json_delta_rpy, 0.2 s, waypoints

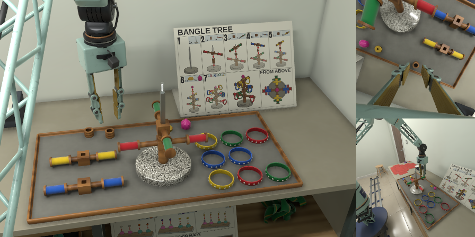R 891 -198 899, -1 -1 -100, -26 97 0, 44. Camera -222 -197 1642, 80 -16 -57, -19 -98 1

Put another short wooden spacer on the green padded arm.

{"arm": {"position": {"x": 1.3, "y": 2.0, "z": -3.1}, "rotation": {"roll": 0.3, "pitch": -0.5, "yaw": 0.0}}}
